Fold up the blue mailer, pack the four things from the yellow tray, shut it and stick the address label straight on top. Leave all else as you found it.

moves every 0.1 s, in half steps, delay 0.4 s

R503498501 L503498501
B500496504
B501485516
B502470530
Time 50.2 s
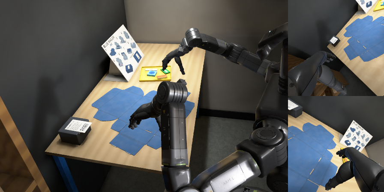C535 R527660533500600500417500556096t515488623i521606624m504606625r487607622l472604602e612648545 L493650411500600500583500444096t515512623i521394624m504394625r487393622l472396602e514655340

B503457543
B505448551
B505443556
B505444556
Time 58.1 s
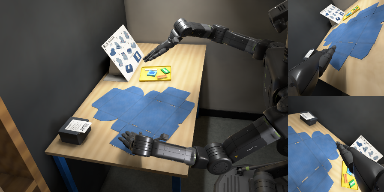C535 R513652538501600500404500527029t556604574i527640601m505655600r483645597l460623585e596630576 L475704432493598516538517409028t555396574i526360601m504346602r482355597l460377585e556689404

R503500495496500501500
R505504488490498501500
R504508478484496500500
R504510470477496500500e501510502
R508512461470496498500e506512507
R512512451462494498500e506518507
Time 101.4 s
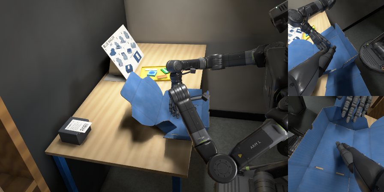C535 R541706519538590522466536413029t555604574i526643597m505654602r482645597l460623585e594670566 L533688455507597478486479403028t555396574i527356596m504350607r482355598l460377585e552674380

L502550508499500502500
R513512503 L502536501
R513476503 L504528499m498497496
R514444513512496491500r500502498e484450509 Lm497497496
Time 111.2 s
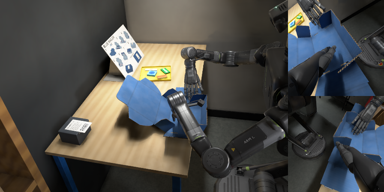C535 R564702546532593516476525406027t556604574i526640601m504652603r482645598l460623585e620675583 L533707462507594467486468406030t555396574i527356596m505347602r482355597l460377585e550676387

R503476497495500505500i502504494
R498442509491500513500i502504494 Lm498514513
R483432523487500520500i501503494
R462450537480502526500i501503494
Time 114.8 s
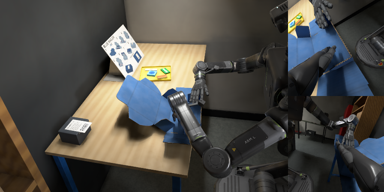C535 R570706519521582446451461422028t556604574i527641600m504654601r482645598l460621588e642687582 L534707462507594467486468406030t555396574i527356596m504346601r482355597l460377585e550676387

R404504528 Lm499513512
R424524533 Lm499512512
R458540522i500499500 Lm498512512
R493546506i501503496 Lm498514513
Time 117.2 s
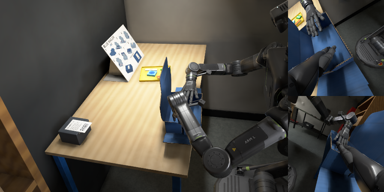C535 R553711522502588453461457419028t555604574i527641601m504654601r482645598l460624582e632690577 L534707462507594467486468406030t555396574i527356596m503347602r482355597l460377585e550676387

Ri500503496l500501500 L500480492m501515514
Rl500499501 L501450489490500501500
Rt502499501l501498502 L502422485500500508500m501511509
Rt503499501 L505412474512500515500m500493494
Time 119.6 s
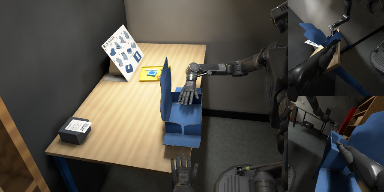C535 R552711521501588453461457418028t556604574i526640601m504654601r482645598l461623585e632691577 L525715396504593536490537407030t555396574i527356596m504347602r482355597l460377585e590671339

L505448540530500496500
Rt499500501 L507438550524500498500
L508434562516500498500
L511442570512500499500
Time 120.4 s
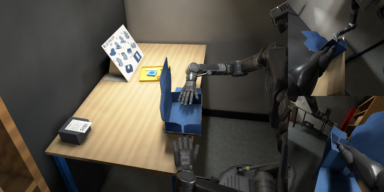C535 R552712521501589454461457418028t555604575i526641601m504654601r482645598l460624584e632691577 L530707420506584554491555417030t555396574i527356596m504347603r482355597l460377585e590678343

Rt501500500 L508494577506502500500m500498498
Rt500499501 L512504574502500499500
Rt502499501 L512512567496500499500
Rt503498501 L511516563490500501500e475506523
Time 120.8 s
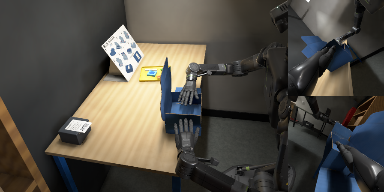C535 R552712521501589454461457418028t556604574i526640601m504654601r482645598l460623585e633691577 L533699434507581558491559420029t555396574i527356596m504349604r482355597l460377585e586681347

Ri500499500 L510518561484500502500
Ri501503496l499500500 L509520558480500503500
L506522552473504501500
L500522539468506498500m500501502
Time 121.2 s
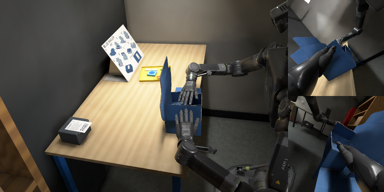C535 R552712521501589454461457418027t553605574i526641601m504654601r482645598l461623585e633691577 L535699451508580560490561421030t555396574i527356596m504346601r482355597l460377585e582686354

Rt502499500 L496520522465506495500
Rt501500500i500499500 L495518505463504493500i500501501r500501501
Ri500503496 L495512495462504496500
Rt502499501 L495508491460502496500
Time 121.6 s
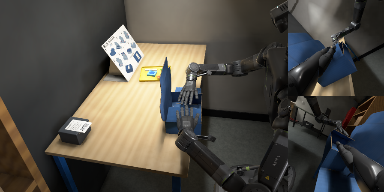C535 R552711521501589453461457418028t555604575i526640602m504654601r482645598l460623585e632691577 L537702462507586551489552415031t555396574i527356596m504345600r482355597l460377585e574686360

Rl501500500 L495502489460502496500
Rt502499501 L495498491466502497500
Rt501499500 L495498495481500497500l500501502
Ri500499500 Ll500502502
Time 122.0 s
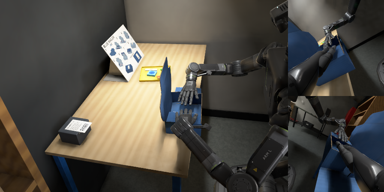C535 R552712521501589454461457418027t556604574i526639602m504654601r482645598l460623585e633691577 L537707464512596524486526404030t555396574i527357597m504346602r482355597l460376584e565682366

Rt498501501i500502497 L498502501498500499500l500502502
Rt494502501 Ll499501501
Rt496501501l500501499 Ll500502502
R495514489t501499501 L498504499496500501500l500503503
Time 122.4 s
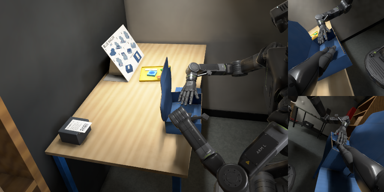C535 R552712521501588453461457418029t558603574i526641600m504654601r482645598l461623585e633691577 L537707461514599502486504401030t555396574i527357597m504346602r482355597l460376584e559678371

R487504476 L497504497490500503500
R485482477499498490500l499500500 L497506495488500503500
R491458488505498486500 L496506493488500503500l500503503
R498450507515496488500l500499501 L498504492486500504500l500503503
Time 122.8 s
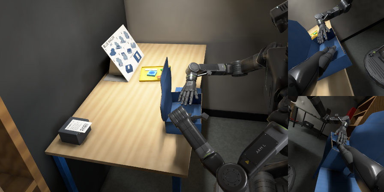C535 R552712521501588453461457418027t553605574i526640601m504654601r482645598l461623585e633691577 L537707461514599502486504401030t555396574i527357597m504346602r482355597l460376584e559677371

R502464524528494488500t499501499 L500502494486498504500l499503503
R504476532535494491500 L500504494486498504500l499503503
R504482530537496492500 L500504494488500501500l499503503
R502484522537496492500 L500502494492500500500
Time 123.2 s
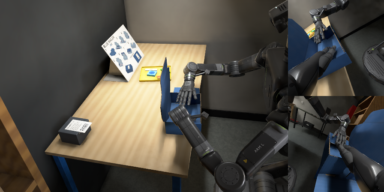C535 R550709518504589454460460418029t556603575i526640601m504654601r482645598l460624584e628689576 L536708460512599496486498401030t555396574i527357597m504346602r482355597l460377585e557676372

R500484516537494490500
R500484508537496490500 Ll499501502
R499488502537498492500
R498494492537498492500 Ll499500501
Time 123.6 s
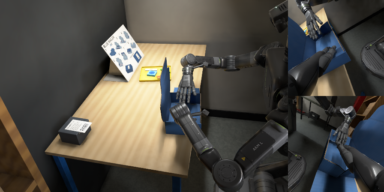C535 R550702525513596477461484410028t556604574i526640601m504654601r482645598l460623585e621681580 L536708459509599487486488402030t555396574i527357597m504346602r482355597l461379587e556675373

R498500484537498490500 L500500500498500501500
R497516480533498491500 Ll500502502
R497534480528498495500 L502500499l500501500
R499542488516500498500 Ll499500500
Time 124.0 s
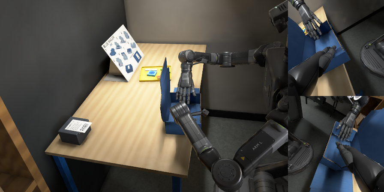C535 R550700528520598504463511408028t556604574i526640601m504654601r482645598l460623585e613674580 L536708458509599486486487402030t555396574i527357597m504346602r482355597l460378587e556675373

R501540498506500498500
R503540503
R505548505m499498503 Ll500503503
R505546503m497497504r500499501 L496496493488502503500l501503503
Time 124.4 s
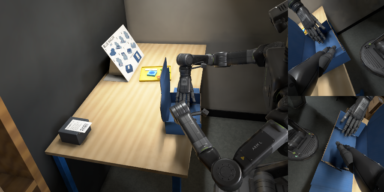C535 R550703526526593527466535413028t556604574i526640601m504654601r482645598l460623585e604672575 L535708458508599485486486402030t555396574i527357597m504346602r482355597l460378586e555675374

Ri501503496m496496506r499498502 L490490486475506507500
Ri500503496m495493509 L487482483467506509500l501500499
Ri500503496m494492510r498496504 L489478482465506509500l501499499
Ri500502496m494489513 L492476486464504512500l501500500
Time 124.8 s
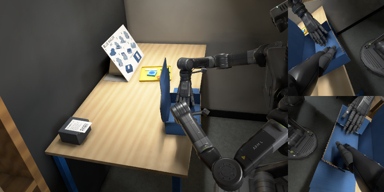C535 R549709526523594525464532412030t556604574i526640601m508658595r483647595l460623585e607674575 L536708459508599485486486402030t555396574i527357597m504346602r482355597l459377585e555675374

Ri500502496m493488514r498495505 L494474487464502512500
Ri501502495m493488514r497496505 L495474491466502511500r500501501e471454539
Rm492487516 L496472493466502511500e469442539
Rm492486516r498496505 L497474495465502509500e472440543
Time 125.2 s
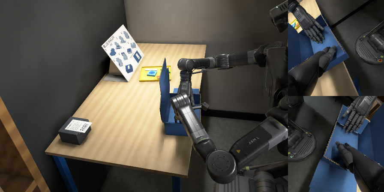C535 R549710526521595522464529411032t556604574i527642599m508660593r484648593l460623585e608676576 L534705455501594465484465408030t555396574i527357597m504346602r482355597l460376583e550670379

Ri500500501m492485517r498495506 L497476497463502510500i499501502e475444546
Ri500500502m492486515r498494507 L498476499463502508500r500502503l499500500e479444551
Rm492486515r499494507 L498478499465502507500e483446552
Rm492483518r499493508 L497478495467500507500i500500501e488448549
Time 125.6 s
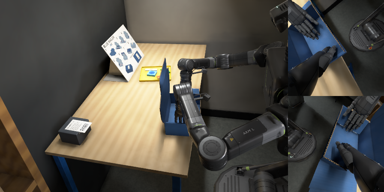C535 R549710526521595522464528411032t556604574i527643596m507659594r482648594l460623585e608676576 L533699452492581442486442420030t555396574i527356596m504346602r482354596l461377585e544661387

Rm492482518 L495480491466500505500m500502501e492448546
Rm492482519 L494480487472500503500i500501501e496456530
Rm492481519r500493507 L495480481480498503500m500504504e498466515
Rm492480520 L494482477486498504500m500505506r500504505e500472500
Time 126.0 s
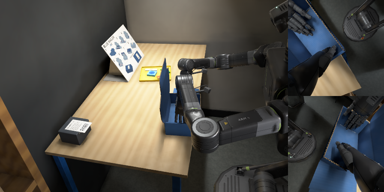C535 R549710525521595522465528411032t556604574i527644596m506658596r482646595l460623585e608676576 L533693452487563423489422438031t555396574i526356597m504345600r482355597l460377585e540649398

Rm492481519r500492509 L494484477488500501500i501503503m500506507e500476500
L496484478488500501500m500507508e501476502
Rm492480520r500491509 L496486478488498501500i501504504m500508510e501476504
Rr500491510 L497498480i501504504e502476499
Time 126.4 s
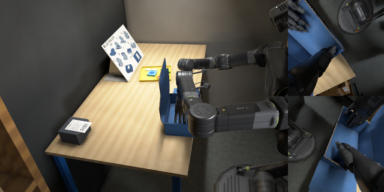C535 R549710525521595521465528410032t556604574i527644597m505658595r481647595l460623585e608676575 L532689450485548413492412453033t555396574i526354595m504343596r482352594l460377585e539640405

Rm492478522r501490511 L497516482i501504504m500509511r501506508e501482504
Rm492477523r501489512 L497528482i501505504m500510512r501507508e501486510
R508526512m492475524 L497538482i501504503m500510512r500507508e501488510
Rm493474525 L497536480i501502500m500508509e500496515
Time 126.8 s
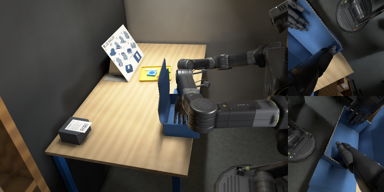C535 R549710524521595522466528410032t556604574i527644597m505660594r482647594l460623585e607676575 L532685449484544412493410456033t555396574i527354594m504342595r482351593l460377585e539634405

Rm493473525r502488512 Li500502500m500509510r500507507
Rm493472526r502488512 Li500500498
Rm494471526r502487512 Li500500498r501508508
Rm494470527r502488512 Li500498496m500510511
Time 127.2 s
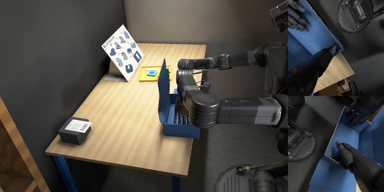C535 R549710524521595522466528411032t556604574i527644597m504659594r481647595l460623585e607676575 L532688449484547413493412453031t555396574i527356597m504344599r482354596l460377585e539630405

Rm494469527r503488512 Li499501502r500508509
Rr503488512 Li499499500m500511512
Rm494469526 L494514477i499499501r500509510
Rm494468526 L489512474i500501503m499512513e500498515
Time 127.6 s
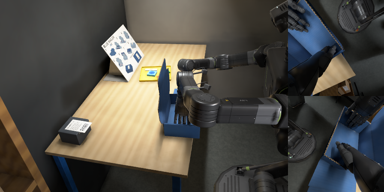C535 R549710524520595522466528410032t556604574i527644597m504658595r481645596l460623585e607676575 L532689449484548414493412452032t555396574i528356594m505344598r482354596l460377585e539629405

L485510469r500510510e501488512
L485508467m499513514e501488512
Rm495470525 L484504465480496501500m498514515r499511512e502488506
Rr502490510 L484500465m497515516r498512512e502486508
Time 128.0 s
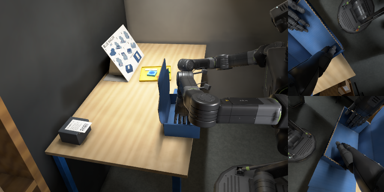C535 R549710524520596522465527410031t556604574i527644597m504658597r482645598l460623585e607676575 L532689449483548414493412452032t555396574i527354593m505344598r483354596l460377585e539629405

L487496468m497516517r498513513e503480512
L488490472i499503504m496517517r497513513e504478507
Rr500490509 Lt499500501i499501501e503486510
Rr500490509 L495504481l501502502
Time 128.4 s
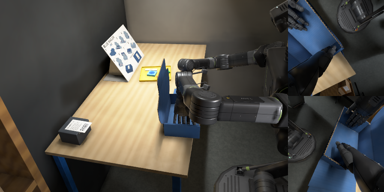C535 R549710524520596521465527410031t556604574i527644597m504657598r483644598l460623585e607676575 L531688448483548414491412453033t555396574i528354593m506343597r484353594l460377585e540625404

L497516482t501500500l501502503
Rr499491509 L497524480t501500500i500502502m499515514r499513512
L497528480i500502502m499515514r499512512
Rr499491509 Li500501501
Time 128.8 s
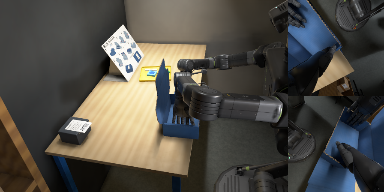C535 R548710524520596521465527410031t556604574i527644597m504657597r484644598l460623585e607676575 L529687446483545412491411456031t555396574i527355596m504346601r482354596l459376583e540622405

Rm496470525r499491509 Li500499499m500512511r500510510l501500500
Rm497470525r499492508 Lt501500500
Lm500511510r500509509
Lt499500500r500509508
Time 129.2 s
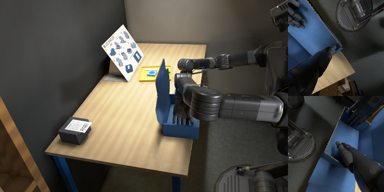C535 R549710524520596521465527410031t556604574i527644597m503657597r483644598l460623585e607676575 L529689446483546413492411454028t556396575i526357598m503348604r482357599l460377586e540623405

Lm500510509l499500500
Lr500508508
R510520516m497470525r498492507 L493506489489498499500m500509509
R510510516m498470525r498493507 L488498501498500499500r501508508l500500499
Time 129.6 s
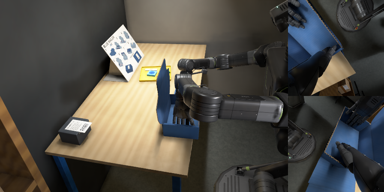C535 R549710524520596521465527410031t556604574i527644597m503657597r483644598l460623585e607676575 L529690446483547413492412454029t557397574i527356597m504349604r482357599l461377585e540623404

R508508514m498470525 L489494507508500498500l500500499
Rm499470524r499494506 L493492506518500497500l500500499
Rr499496504 L498496501526500495500m498504503r499505504e505500455
Rm498473521 L501502498529500494500m499500500r499504503l500500501
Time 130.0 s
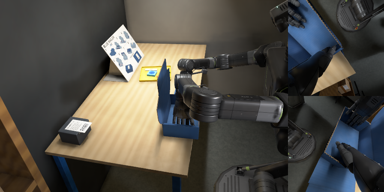C535 R549709524520595522465528410031t556604574i527644597m503656598r483644599l460623585e607676575 L529690446483547414491412453029t555396574i527356597m504349604r482357599l460377585e540623404

L501508496533498493500r500501501
Rm499474521r500500499 L500512494535498493500m500493493r500493493
Rr500501498 L500514492535500493500m501492492r500491491
Rm499474520r500501500 L500514494535500493500r500492492
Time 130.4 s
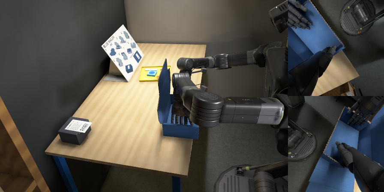C535 R548708524522595523465530411029t556604574i527644597m503653603r482640603l460623585e606675575 L527689447483557419489418444025t555396574i527356597m504355611r483363605l460377585e541624398

Rm499474520r500503498 L501516496535500491500
Rr500502497 L501520496535500491500e521528440
Rm499475520r500504495 L499520498535498491500e521526449
Rr500503497 L499520498534498489500
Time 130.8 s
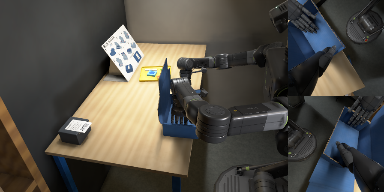C535 R549708525522595523465530411029t556604574i527644597m504653603r482640602l460623585e606675575 L528692446487577438485437424028t555396574i527356597m504349605r483359601l460377585e543628385

L502520499534498487500
Rm498475519 L502522501534498487500
L502520514530498490500
Rm498476519 L503522528523498494500
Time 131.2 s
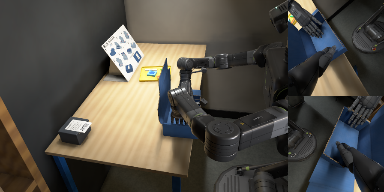C535 R549708525522595523465530412029t556604574i527644597m504653603r482643599l460623585e607675575 L528697446493591460482459411030t555396574i527356597m505347602r483355597l460377586e547633372

L504526545507500502500
L502528555487502514500
L502528547485502512500e471492553
L504526530491502506500
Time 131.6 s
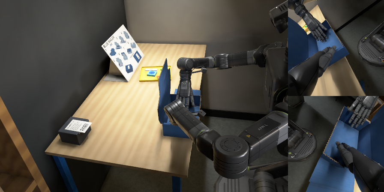C535 R549708524522595524464530412029t556604574i527644597m504652603r482645597l460623585e607675575 L528702448502598482480483403030t555396574i527356597m505347602r483355597l460377586e551641364

Rm498476519 L504524514497500503500
L505526509
L503526510498500501500m500499499
R509518512m498477519 L505530511t499499500m499501501
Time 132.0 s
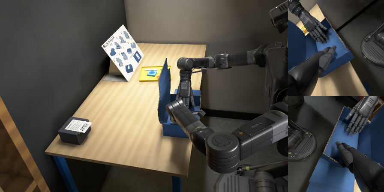C535 R549708525523595523465530412029t556604574i527644597m504653602r482645598l460623585e607675575 L528708457497598480480480404030t555396574i526356597m505347602r483355597l460377586e547642372

R508502512m499477519 L505528509m499503503
R508480512 Lt500499500
R506466513501502496500m500479516
R504460515485502504500 Lt501500500
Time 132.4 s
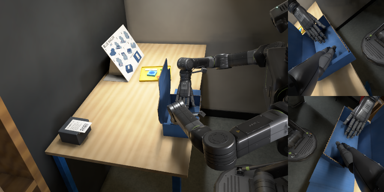C535 R549708524522594524464531412029t556604574i527644597m504653603r482645598l460623585e607675575 L529712459496598481481480404031t555396574i526356597m505344599r483355597l460377586e546644375

R505456517473504509500m501507495e533492529 Lt499500500m499506507
R508458521468506513500m501520485e544494532 Lt500500501m498506508
R516466529468506513500m501520484 L503520497t499500500m498507508
R527470540468508513500m501512489 Lm498506507
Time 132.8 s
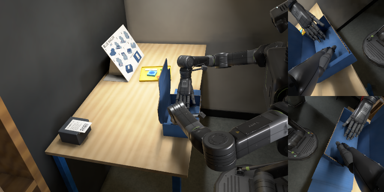C535 R550704526524594525464532412019t556604574i527644597m503633619r482645598l460623585e606673576 L529713461496598483481482403032t557396574i526356597m505343597r483355597l460377586e546645375

R542476557470510512500 Lm498507508
R554482568474510511500m500501498 Lt499500500m498506507
R541490551486506508500 Lm497506508
Lt499499500m497507508
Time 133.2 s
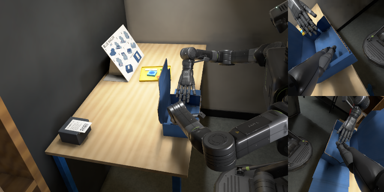C535 R551696529516599503460509409027t555604574i527644597m504649607r482645598l460623585e615672582 L529713461496599484481483403031t556396574i526356597m505344598r483355597l460377586e546645375

R501500502 Lm497508509
R498502501499500498500
Lt501501501m498509510
Lm498510511
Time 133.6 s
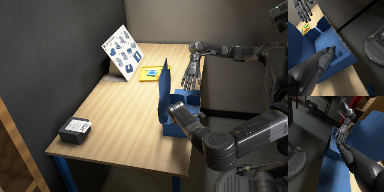C535 R560692540507599485454490412029t556604574i527644597m504653602r482645598l460623585e635671590 L529713461496599484481483403031t554396574i526356597m505344599r483355597l460377586e546645375

Lt502501501
Lm498510511
R499502502 Lm498511512
R497502503 Lt502501499
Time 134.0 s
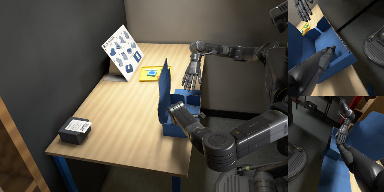C535 R561692540507599485454490412029t556604574i527644597m504653602r482645598l460623585e635671590 L529713461496599484480484403030t554395574i526356597m504344599r483355597l460377586e546645374

Lt501500499
Lt500500499m498512512
hold
Lm497512512
Lt502501500m497512512
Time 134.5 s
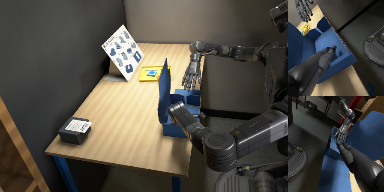C535 R560692541508599485454490412029t556604574i527644597m504653602r482645598l460623585e635671590 L529713461496599484480484403031t557397575i526356597m505345600r483355597l460377586e546645374

Re495520489
Re490538480 Lt503501500m497513513
Re487546475
Re484544473
Lt498499500
